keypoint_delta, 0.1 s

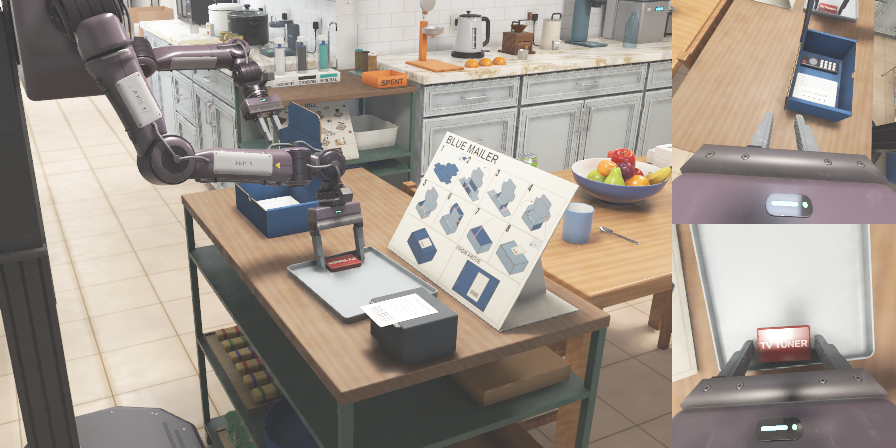R 8 665 1430, 14 95 -27, -89 0 -45, 87. L -173 525 1928, 39 75 -53, -80 0 -60, 30. Base. Camera 1545, 0 38 93, 100 1 0

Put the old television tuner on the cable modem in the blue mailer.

R500500500483499492517500509 L500500500 B500500500
